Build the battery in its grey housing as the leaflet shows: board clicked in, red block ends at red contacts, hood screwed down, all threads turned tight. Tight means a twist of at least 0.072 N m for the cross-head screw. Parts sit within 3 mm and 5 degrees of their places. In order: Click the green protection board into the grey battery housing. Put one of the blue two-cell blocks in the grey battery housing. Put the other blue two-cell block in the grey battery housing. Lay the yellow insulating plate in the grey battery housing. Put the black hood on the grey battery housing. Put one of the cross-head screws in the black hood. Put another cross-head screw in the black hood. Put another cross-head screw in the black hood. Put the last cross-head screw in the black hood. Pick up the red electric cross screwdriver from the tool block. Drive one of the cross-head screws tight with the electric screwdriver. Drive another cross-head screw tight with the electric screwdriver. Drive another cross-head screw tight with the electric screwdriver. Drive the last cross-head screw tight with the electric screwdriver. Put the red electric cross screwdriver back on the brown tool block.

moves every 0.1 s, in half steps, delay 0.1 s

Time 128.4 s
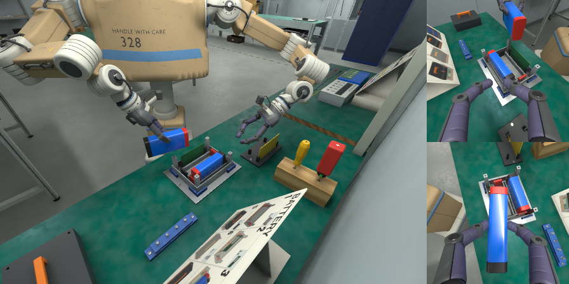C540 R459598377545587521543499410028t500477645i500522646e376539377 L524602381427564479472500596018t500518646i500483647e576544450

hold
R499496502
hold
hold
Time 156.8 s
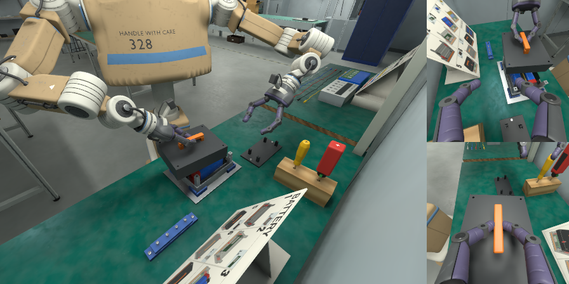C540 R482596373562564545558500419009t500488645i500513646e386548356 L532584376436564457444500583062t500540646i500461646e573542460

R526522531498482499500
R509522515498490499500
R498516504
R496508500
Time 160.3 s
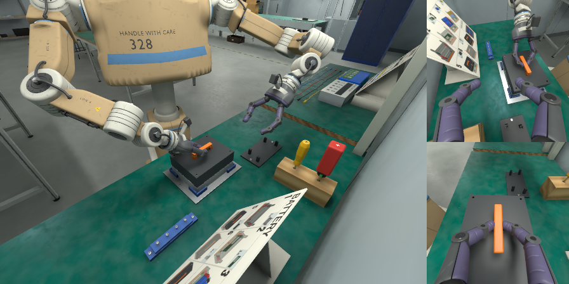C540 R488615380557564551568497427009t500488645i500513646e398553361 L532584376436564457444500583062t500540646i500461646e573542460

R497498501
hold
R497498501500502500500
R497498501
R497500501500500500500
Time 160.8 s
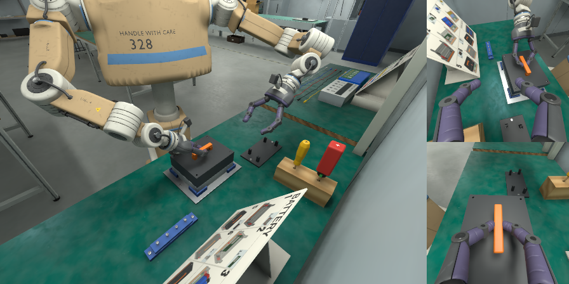C540 R488615380558564551568497426009t500488645i500513646e398553362 L532584376436564457444500583062t500540646i500461646e573542460

hold
Rt500520490i500468482
Rt500507497i500488495
Rt500499500i500501500
Rt500497500i500503500
Rt500496500i500504500
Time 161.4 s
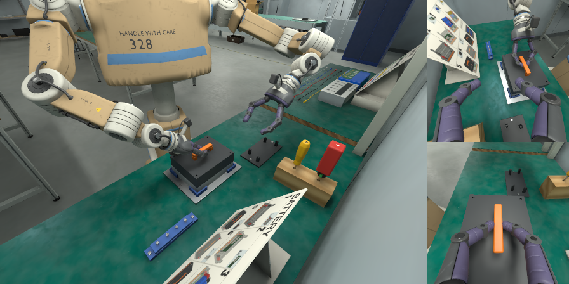C540 R488616380557564551568497426011t500486645i500514647e398553362 L532584376436564457444500583062t500540646i500461646e573542459

Rt500490501i500510500
hold
Ri500506500
Rt500498500
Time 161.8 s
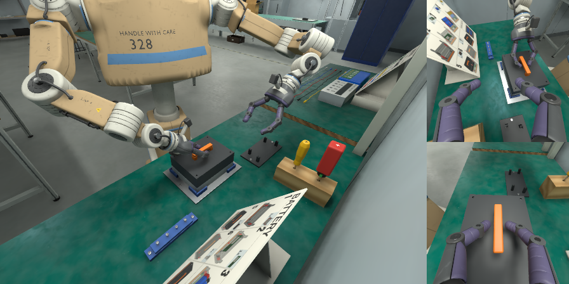C540 R489616380557564551568498426028t500477646i500522647e398553362 L532584376436564457444500583062t500540646i500461646e573542459

hold
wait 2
R497486503
R497472503t500504500i500495500
R492456499500504500500
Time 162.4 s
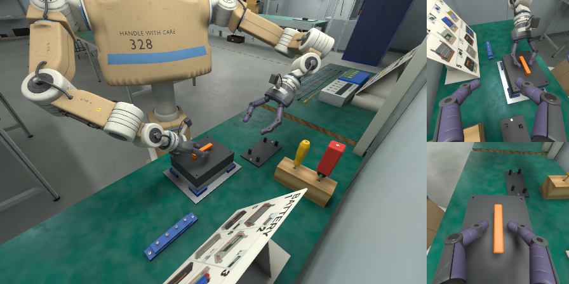C540 R488616380557564551568498426032t500475646i500524647e398553361 L532584376436564457444500583062t500540646i500461646e573542459

R483450490503508499500t500504500i500495500
R459460473503514497500t500504500i500495500
R435480454503518497500t500502500i500496499
R419498440503522497500t500511496i500483494
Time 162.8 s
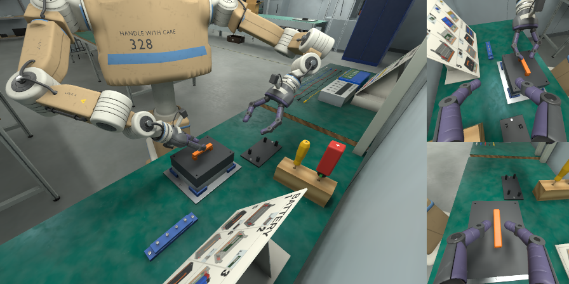C540 R485606377561564547563498422022t500480646i500519647e390552359 L532584376436564457444500583062t500540646i500461646e573542459

R416510437504524495500t500504499i500494498
R416518437502526495500t500510496i500485494
R415520436502526495500t500496502i500507503
R414520438504524495500e423496516
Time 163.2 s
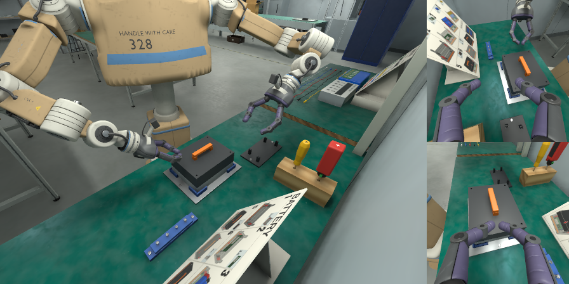C540 R468608363570561537548498412003t500488644i500508643e369554360 L532584376436564457444500583062t500540646i500461646e573542460

R416520437504526495500t500494503e431492518
R418520438502526496500
R417520440500524496500
R416520437502526495500
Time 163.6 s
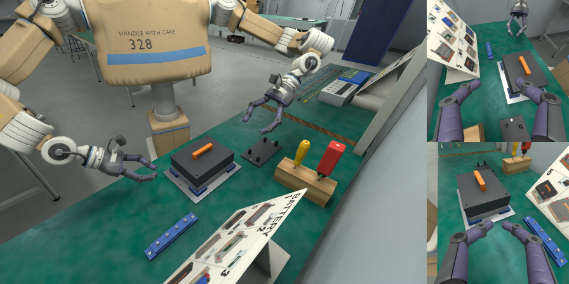C540 R450613349578558524530499405015t500484646i500515646e353553365 L532584376436564457444500583062t500540646i500461646e573542459

R418520438502526495500
R418522438500526496500
R419520440500526496500
R419520440500526496500
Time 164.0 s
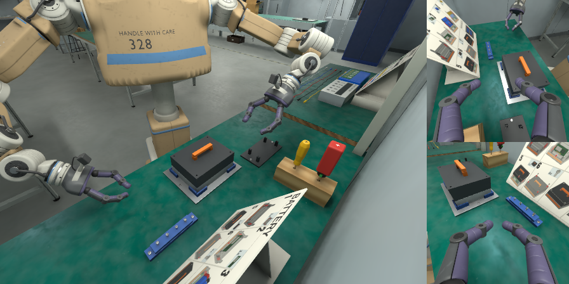C540 R434617336583555511513500401015t500483646i500515646e344553369 L532584376436564457444500583062t500540646i500461646e573542459

R418520438500526496500
R422520439500524496500
R423518442500524496500
R438514453500522496500
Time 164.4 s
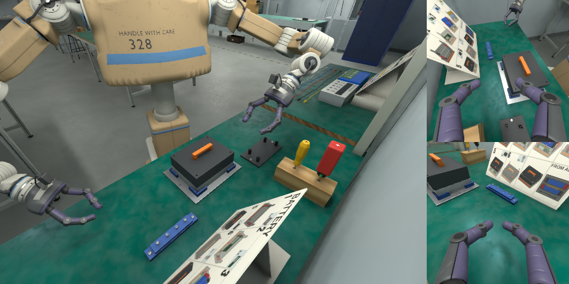C540 R414623320585552493492500400015t500483646i500515646e341553371 L532584376436564457444500583062t500540646i500461646e573542459

R459508469499516497500
R481502487
R495498498
hold
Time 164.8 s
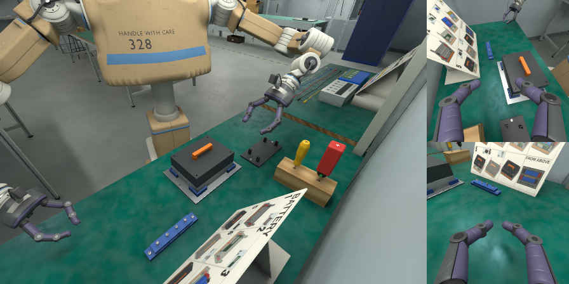C540 R404625312585550484481500402015t500483646i500515646e343554371 L532584376436564457444500583062t500540646i500461646e573542459

hold
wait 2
R503496503
R505496504
hold
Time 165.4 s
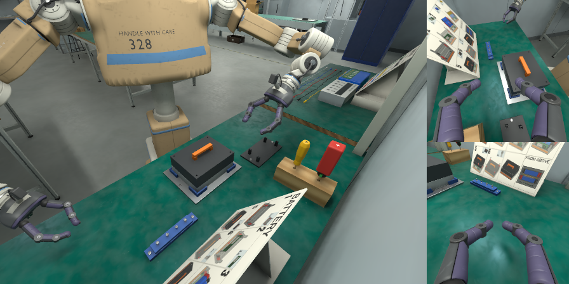C540 R404625311585550483481500402015t500483646i500515646e343554371 L532584376436564457444500583062t500540646i500461646e573542459

hold
hold
B500500504
B501501516
B501501533
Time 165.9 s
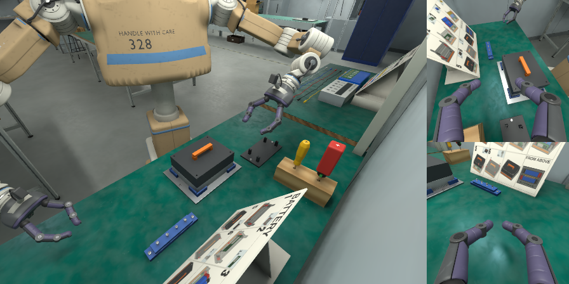C540 R405625311585550484481500402015t500483646i500515646e343554371 L532584376437564457443500582062t500540646i500461646e573542460

B501501547
B502502557
B503502565
B503502565
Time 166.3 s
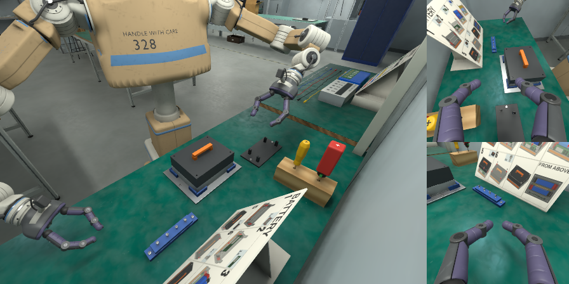C540 R425625308587550495495500400015t500483646i500515646e356554358 L542584388443564449433500574062t500540646i500461646e572542477

B502502562
B501501552
B501501538
B501501522
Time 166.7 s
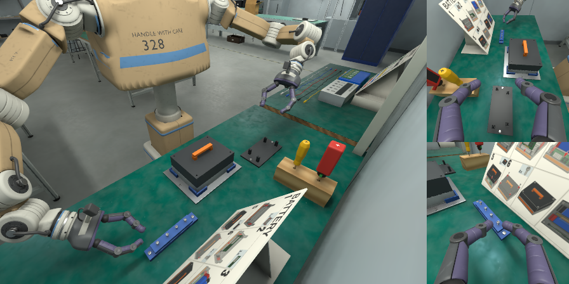C540 R453625307586550511513500401015t500483646i500515646e376554344 L554584407453564439421500561062t500540646i500461646e567542500

hold
hold
hold
hold
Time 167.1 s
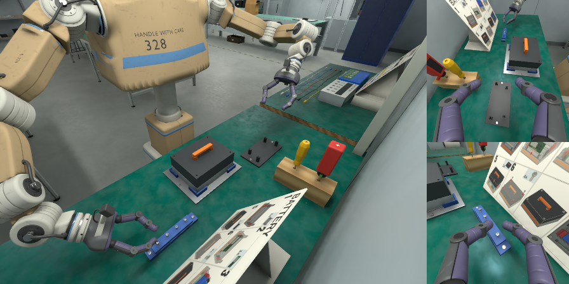C540 R459625307585550514516500401015t500483646i500515646e381554341 L556584412455564438418500558062t500540646i500461646e566542505

hold
R501510503
R502526501
R502530501
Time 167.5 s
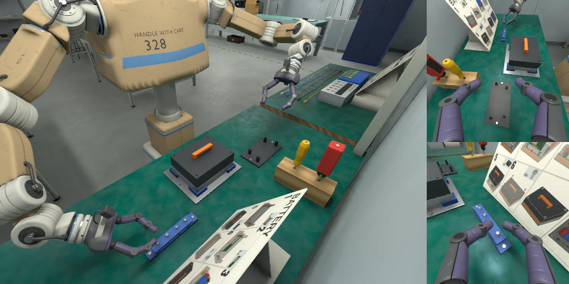C540 R459627307586550514516500401015t500483646i500515646e382555341 L556584411455564438419500558062t500540646i500461646e566542504

R502524501
R501514503
hold
hold
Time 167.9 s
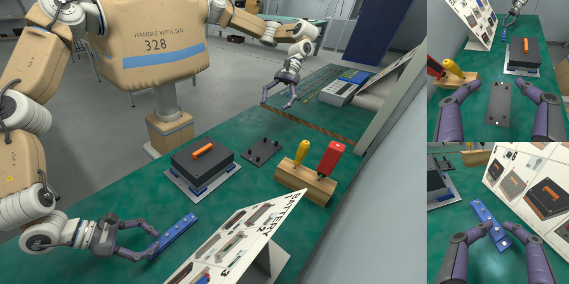C540 R460632307586550514516500401015t500483646i500515646e389558342 L556584411455564438419500558062t500540646i500461646e566542504

hold
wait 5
R498498504500498500500
R498502505
R500508504
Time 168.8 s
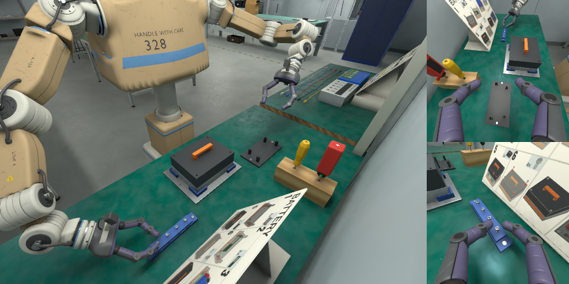C540 R460633307585550515517500401015t500483646i500515646e389558342 L556584411455564438419500558062t500540646i500461646e566542504

R500510504
R500510504
R498510504
R498506504
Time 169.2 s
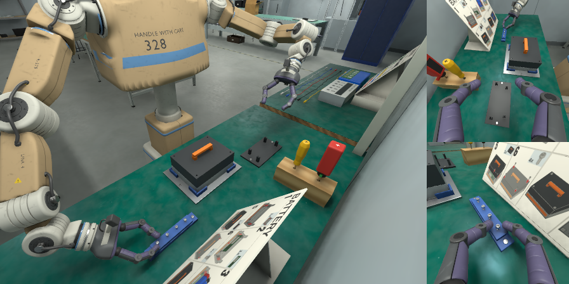C540 R460635307585550515517500401015t500483646i500515646e393559342 L556584411455564438419500558062t500540646i500461646e566542504

hold
hold
Rt500505500i500496500
hold
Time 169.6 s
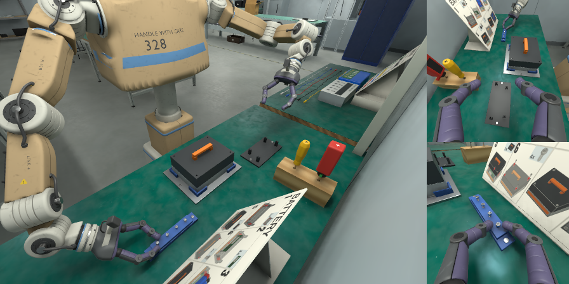C540 R460637307585550515517500401015t500484646i500515646e395560343 L556584411455564438419500558062t500540646i500461646e566542504

Rt500505500i500496500
Rt500505500i500496500
Rt500505500i500495500
Rt500502499i500497499
